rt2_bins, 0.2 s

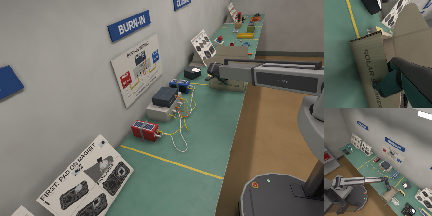R 417 -618 64, -56 0 -83, 0 -100 0, 0, tips 16 43 122, 20 56 121, 4 52 123, -12 48 119, -28 51 107. Base. Camera 494 674 785, 29 -76 -58, -96 -25 -15

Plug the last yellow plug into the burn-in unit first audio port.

0 128 128 128 128 128 128 255 128 128 128 128 128 128 128 128 128 128 128 128 128 128 128 128 128 128
